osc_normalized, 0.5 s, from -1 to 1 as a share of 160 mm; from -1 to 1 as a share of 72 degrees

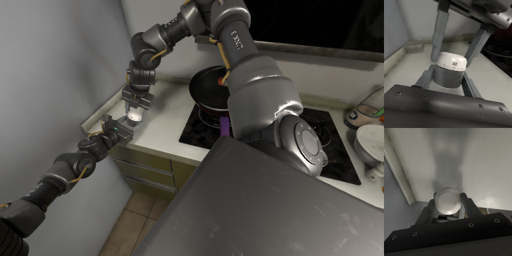R 582 -340 101, 32 16 -93, -86 -37 -36, 61. L 590 -326 66, 20 -95 -22, -96 -14 -25, 61. Camera 96 -66 551, 39 -56 -73, -82 -57 0

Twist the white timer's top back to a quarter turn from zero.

[-0.003, -0.006, -0.002, -0.079, -0.229, 0.431, 0.08, 0.000, 0.000, 0.000, 0.000, 0.000, 0.000, 0.07]
